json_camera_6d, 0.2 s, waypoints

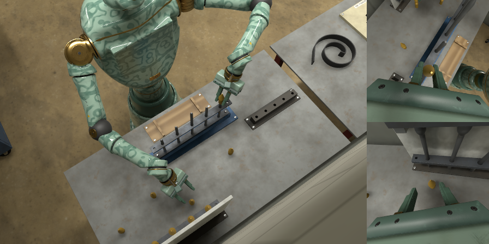R 17 305 1294, 56 62 56, -57 77 -28, 56. L 157 -90 1286, -26 70 67, -80 -54 26, 23. Base. Camera 1394, -4 -37 -93
{"right": {"position": [0.017, 0.305, 1.294], "rotation": [0.600, 0.162, -0.784, -0.572, 0.772, -0.278], "gripper": 0.056}, "left": {"position": [0.157, -0.090, 1.286], "rotation": [-0.541, 0.468, -0.699, -0.801, -0.539, 0.259], "gripper": 0.023}, "base": [0.000, 0.000, 0.000]}

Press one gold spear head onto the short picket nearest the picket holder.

{"right": {"position": [0.017, 0.305, 1.294], "rotation": [0.600, 0.162, -0.784, -0.572, 0.772, -0.278], "gripper": 0.056}, "left": {"position": [0.158, -0.084, 1.303], "rotation": [-0.541, 0.468, -0.699, -0.801, -0.539, 0.259], "gripper": 0.000}, "base": [0.000, 0.000, 0.000]}
